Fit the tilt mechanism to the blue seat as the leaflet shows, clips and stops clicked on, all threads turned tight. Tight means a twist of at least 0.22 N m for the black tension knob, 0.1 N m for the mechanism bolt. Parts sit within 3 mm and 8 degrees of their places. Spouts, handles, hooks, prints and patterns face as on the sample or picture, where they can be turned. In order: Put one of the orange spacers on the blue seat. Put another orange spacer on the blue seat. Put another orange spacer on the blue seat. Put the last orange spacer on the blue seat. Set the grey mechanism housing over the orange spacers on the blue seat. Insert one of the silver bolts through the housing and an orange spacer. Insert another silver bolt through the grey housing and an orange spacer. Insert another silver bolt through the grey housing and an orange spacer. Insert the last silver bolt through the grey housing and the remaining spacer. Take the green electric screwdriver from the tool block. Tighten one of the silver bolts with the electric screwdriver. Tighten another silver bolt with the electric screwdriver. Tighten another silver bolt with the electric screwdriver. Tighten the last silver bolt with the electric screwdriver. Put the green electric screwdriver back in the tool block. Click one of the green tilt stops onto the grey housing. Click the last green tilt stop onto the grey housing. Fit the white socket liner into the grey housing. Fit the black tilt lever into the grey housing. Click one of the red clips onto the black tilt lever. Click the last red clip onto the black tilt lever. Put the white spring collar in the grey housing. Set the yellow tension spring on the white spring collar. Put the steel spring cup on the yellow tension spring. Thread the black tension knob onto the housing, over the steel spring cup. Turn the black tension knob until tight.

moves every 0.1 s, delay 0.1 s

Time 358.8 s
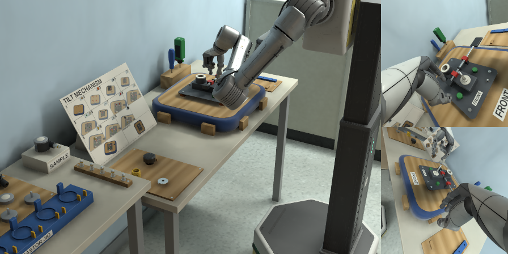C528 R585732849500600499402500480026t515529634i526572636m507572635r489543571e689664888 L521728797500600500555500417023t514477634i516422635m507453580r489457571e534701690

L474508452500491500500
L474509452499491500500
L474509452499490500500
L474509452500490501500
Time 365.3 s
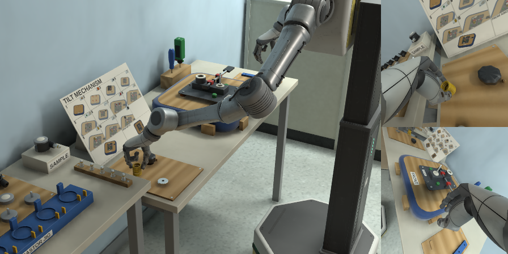C528 R584732849500600500402500480026t515529634i526572636m507572635r489543571e689664888 L449761668500600500599500485014t515471634i516427635m507453572r489456564e550678633

L527483545500505500500t500490498m500499498r500499498
L528483548501508500500t500490498m500499498e504501499
L528483547501509500500t500490498m500499499r500499499e500499500
L528484547500509500500t500490497m500499499r500498499e498500502
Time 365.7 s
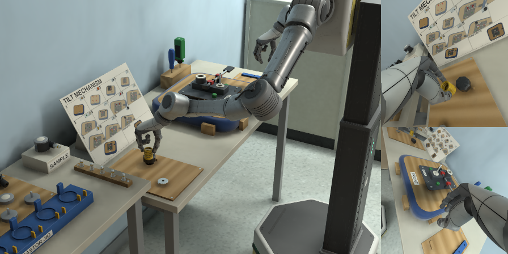C528 R584732849500600500402500480026t515529634i526572636m507572635r489543571e689664888 L459754686500600500597500478015t515471634i516427635m507452569r489455561e554680631

L529485548500510499500t500490497
L528484548501510499500t500490497
L528484548501510499500t500490498
L528483548501510500500t500490498
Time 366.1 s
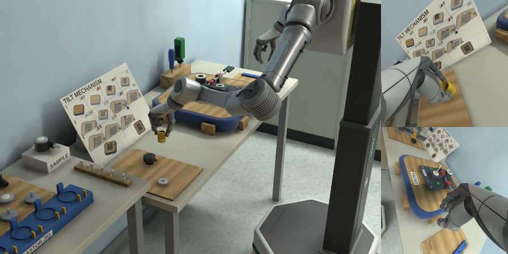C528 R584732849500600500402500480026t515529634i526572636m507572635r489543571e689663888 L471748707500600499593500464015t515471634i516427635m507451568r489453560e553681633

L528484547500510500500t500490498i502511497
L528484547500510500500t500490498
L528484548500509499500t500490498
L528483547501509499500t500489498i501510498e484509522
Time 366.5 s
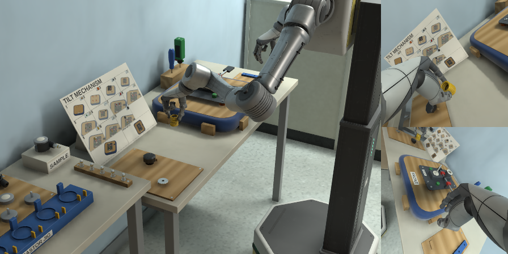C528 R585732849500600500402500480026t515529634i526572636m507572635r489543571e689663888 L482741727499600499587500451016t515471634i517428635m507451568r489453560e549685638

L528483548501510499500t500489498e483509524
L528484547500510500500t500489497e483511528
L528484547500510500500t500490497e483512531
L528483547501509499500t500490497e484511534
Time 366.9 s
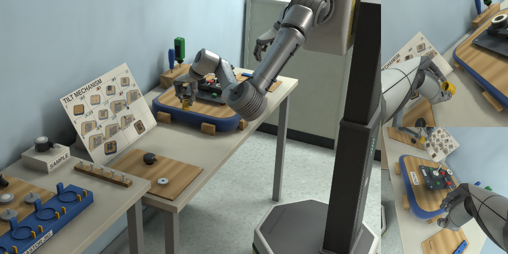C528 R585732849500600500402500480026t515529634i526572636m507572635r489543571e689664888 L494734748500600499580500440015t515471634i517427635m507451568r489453560e543689649

L528483547501509499500t500490498e484510537
L528484547500510500500t500490498
L528484547500510500500t500490498
L528484547500510499500t500490497
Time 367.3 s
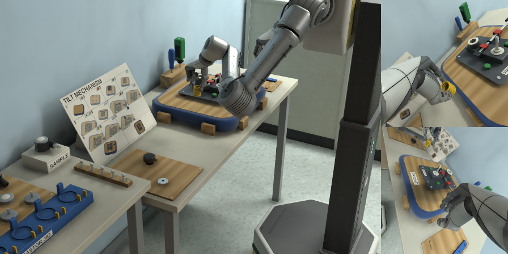C528 R585732849500600500402500480026t515529634i526572636m507572635r489543571e689663888 L505728769500600500571500429016t515471634i517427635m507451568r489453560e536694664

L528484546500509499500t500489497
L528483546501509500500t500490497
L528483546501509500500t500490498
L528485546500508500500t500490498e491500551
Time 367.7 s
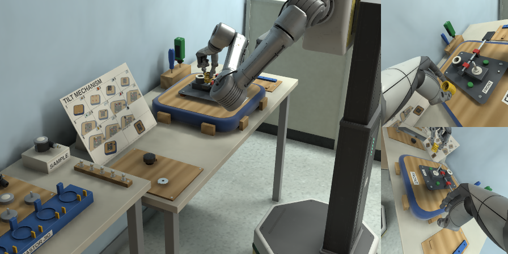C528 R585732849500600500402500480026t515529634i526572636m507572635r489543571e689663888 L518720792500600500559500419015t515471634i517427635m507451568r489453560e530698690

L527489544500506500500t500490498e494499549
L523497537t500490498e501502540
L517505527501502499500t500490498
L510511514t500490498
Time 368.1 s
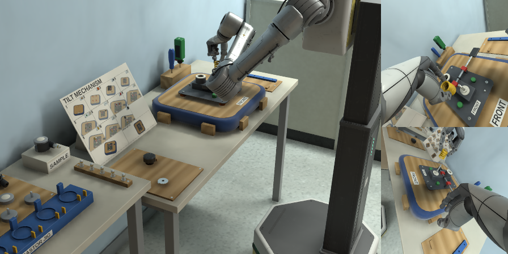C528 R585732850500600499402500480026t515529634i526572636m507572635r489543571e689664888 L528718808500600499553499415016t515471634i517427635m507451568r489453560e529698705

L503513504501500500500t500489497
L501517499t500489497
L500520498t500490497
L500522499t500490498
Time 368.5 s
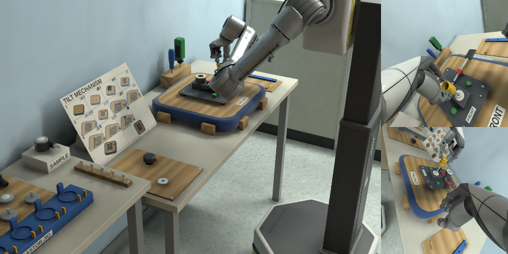C528 R585732849500600500402500480026t515529634i526572636m507572635r489543571e689664888 L530725812500600499552499415015t515471634i517427635m507451568r489453560e532701707

L500522499t500490498
L501518498t500490498
L501514498t500490498
Lt500490498
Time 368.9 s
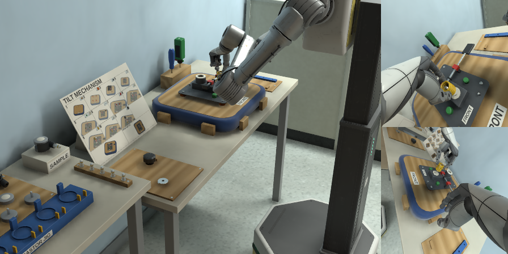C528 R585732849500600499402500480026t515529634i526572636m507572635r489543571e689664888 L530733813500600500552500415016t515471634i517427635m507451568r489453560e535703705

L500501499t500490498
Lt500490497
Lt500490497
Lt500490498
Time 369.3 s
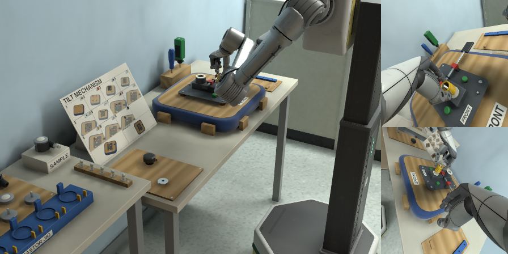C528 R585732849500600500402500480026t515529634i526572636m507572635r489543571e689664888 L530735813500600500552500415016t515471634i517427635m507451568r489453560e535704705

Lt500490498
L500499497t500490498
Lt500490498
Lt500490498
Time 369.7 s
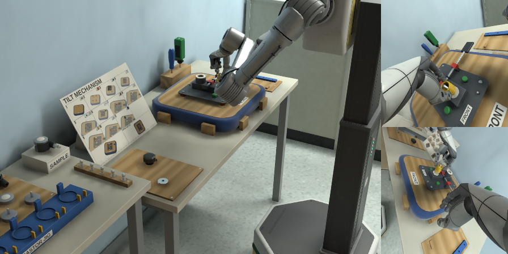C528 R585732849500600499402500480026t515529634i526572636m507572635r489543571e689664888 L530735812500600500552500415016t515471634i517427635m507451568r489453560e536704704

L500499498t500490498
Lt500490498
Lt500490497
Lt500490497
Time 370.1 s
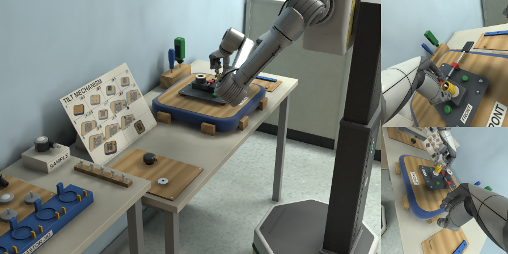C528 R585732849500600499402500480026t515529634i526572636m507572635r489543571e689664888 L530735812500600500552500415016t515471634i517427635m507451568r489453560e535704704

Lt500490498
Lt500490498
Lt500490498
Lt500490498
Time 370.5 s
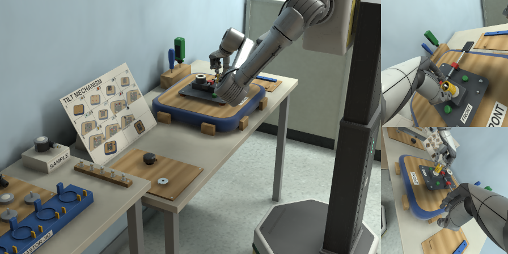C528 R585732849500600499402500480026t515529634i526572636m507572635r489543571e689664888 L530735812500600500552500415016t515471634i517427635m507451568r489453560e535704704

Lt500490498
L500500500t500490498
L500501500t500490498
L500502500t500490498
L501503499t500490497
L501503498t500490497
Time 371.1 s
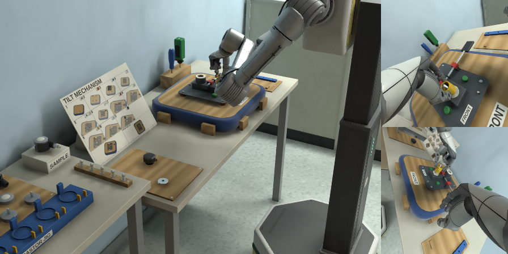C528 R585732849500600499402500480026t515529634i526572636m507572635r489543571e689664888 L530736812500600500552500415016t515471634i517427635m507451568r489453560e536704704

L501503498t500490498
L500504498t500490498i501511497
L500503499t500490498
L500501499t500490498
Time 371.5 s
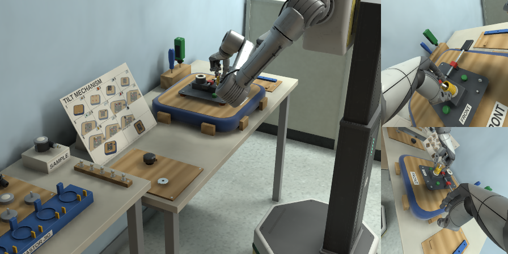C528 R585732849500600500402500480026t515529634i526572636m507572635r489543571e689664888 L530738812500600500552500415016t515471634i517428635m507451568r489453560e536704704

Lt500489497
Lt500489497
Lt500489497
Lt500489498
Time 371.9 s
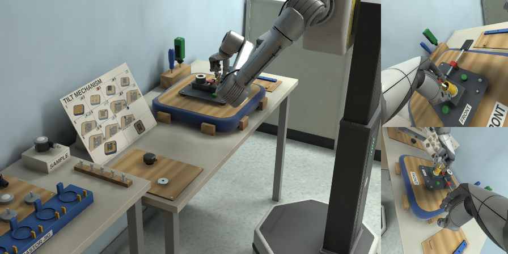C528 R585732849500600499402500480026t515529634i526572636m507572635r489543571e689664888 L530738812500600500552500415016t515471634i516428635m507451568r489453560e537705704

Lt500489498
Lt500489498
Lt500489497
Lt500494499i501505499
Lt500501500i500501500
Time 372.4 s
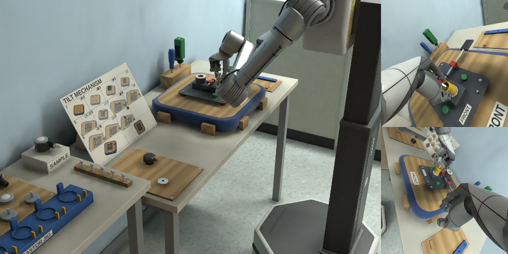C528 R585732849500600499402500480026t515529634i526572636m507572635r489543571e689664888 L530738812500600500552500415016t515471634i516428635m507451568r489453560e537705704

Li500499500
hold
Lt500501500i500499500
Li500499500
Lt499505500i500495500m500500501
Lt499505500i500494500m500501506r500502505
Li500496500m500502508
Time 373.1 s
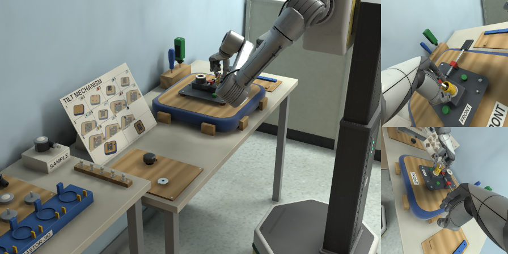C528 R585732849500600500402500480026t515529634i526572636m507572635r489543571e689664888 L530738812500600500552500415021t514475634i516424635m507451568r489453560e537704704

Lm500501508r500501506
Lm500500506r500501506
Lr500501505
L501497499m500500502r500501504
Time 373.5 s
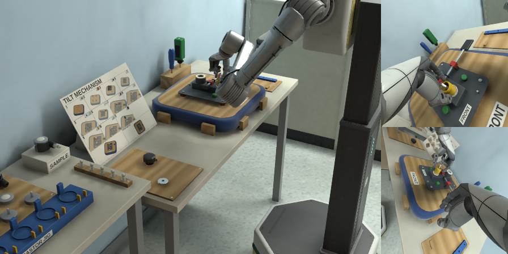C528 R585732849500600499402500480026t515529634i526572636m507572635r489543571e689664888 L530738812500600500552500415026t514479634i516420635m507453578r489455567e537704704

L501492499r500501502
L500485499m500500501e492494503
L500478498e489491504
L500477498
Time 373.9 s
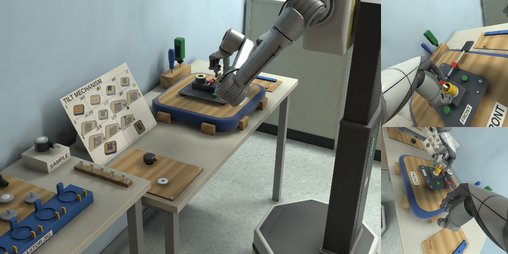C528 R585732849500600499402500480026t515529634i526572636m507572635r489543571e689664888 L530735812500600500552500415026t514479634i516420635m507453580r489457571e535703704

L500482497
L497489489
L493494478
L488500466500499500500
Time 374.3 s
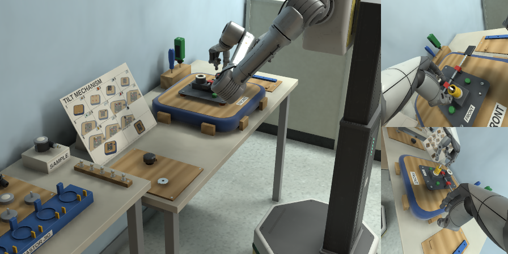C528 R585732850500600499402500480026t515529634i526572636m507572635r489543571e689664888 L529727810500600500552500415026t514479634i516420635m507453580r489457571e532701701

L484504457500497500500
L482507451500495500500
L481508449500494500500
L481509450500493500500e507492451
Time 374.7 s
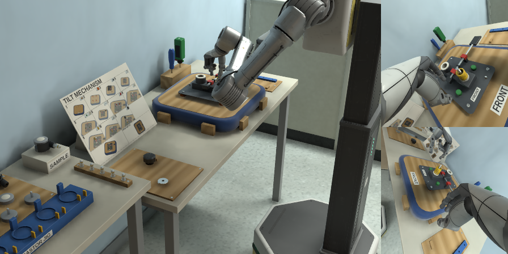C528 R585732849500600499402500480026t515529634i526572636m507572635r489543571e689664888 L523729794500600500556500417026t514479634i516420635m507453580r489457571e533700687

L481509450500492500500e508489452
L481509449500492500500
L481510448499492500500
L481510449499493500500
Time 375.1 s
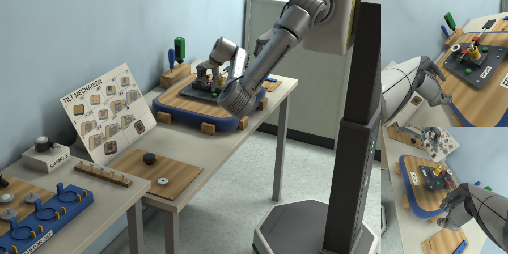C528 R585732849500600499402500480026t515529634i526572636m507572635r489543571e689663888 L515733773500600501564500423026t514479634i516420635m507453580r489457571e538696665

L481509449500493500500
L481509449500492500500
L482509450500492501500
L482509450499492501500e515479466
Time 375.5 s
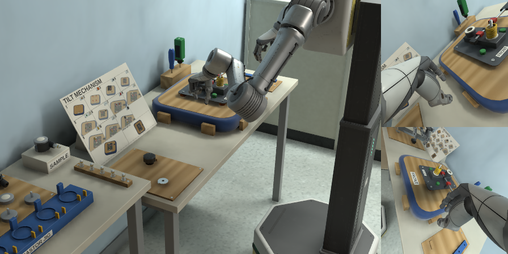C528 R585732849500600499402500480026t515529634i526572636m507572635r489543571e689663888 L507737751501600500572500431026t514479634i516420635m507453580r489457571e545689647

L481509449499492500500e514477468
L481509450500492500500e515478471
L482509450500493500500e516479474
L482509450500493501500e515479477
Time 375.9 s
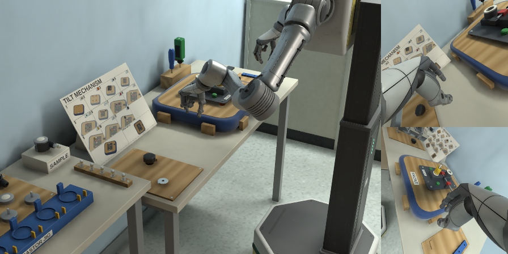C528 R585732849500600499402500480026t515529634i526572636m507572635r489543571e689664888 L499741729501600500580500440026t514479634i516420635m507453580r489457571e552680632

L481509450500492501500
L481509450499492500500
L482509450499492500500
L482509450500492501500
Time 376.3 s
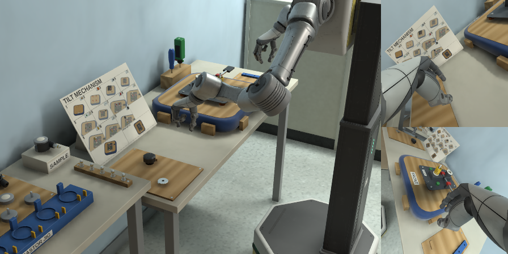C528 R585732849500600500402500480026t515529634i526572636m507572635r489543571e689663888 L490745708501600500586500449026t514479634i516420635m507453580r489457571e558671623

L482509450500492501500
L482509450500492500500
L482509450499493500500
L482509450499493501500
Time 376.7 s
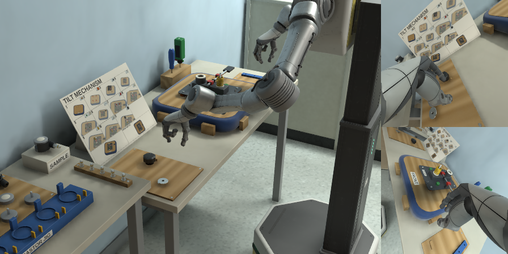C528 R585732849500600500402500480026t515529634i526572636m507572635r489543571e689663888 L483750686501600501591500459026t514479634i516420635m507453580r489457571e563665618

L482509451500494501500
L484510455500496500500
L486510463499498500500
L491511474499499501500
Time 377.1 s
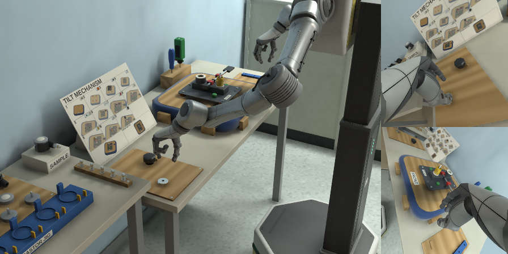C528 R584732849500600500402500480026t515529634i526572636m507572635r489543571e689663888 L475754666501600501594500467026t514479634i516420635m507453580r489457571e564661616

L495511486
L500511494
L501510499
L501508501
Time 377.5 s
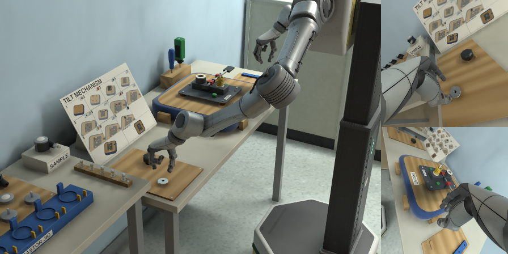C528 R584732849500600500402500480026t515529634i526572636m507572635r489543571e689664888 L472759658500600500595500468026t514479634i516420635m507453580r489457571e563662617

hold
hold
hold
hold
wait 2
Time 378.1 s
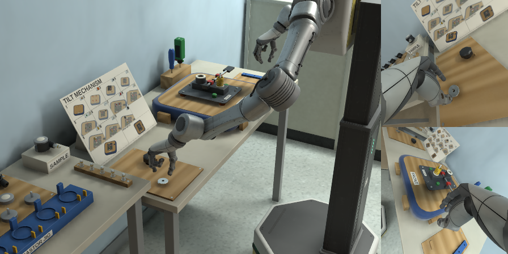C528 R584732849500600500402500480026t515529634i526572636m507572635r489543571e689664888 L472762658500600500595500468026t514479634i516420635m507453580r489457571e563665618

L502499501
hold
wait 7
L500504500
L500511501
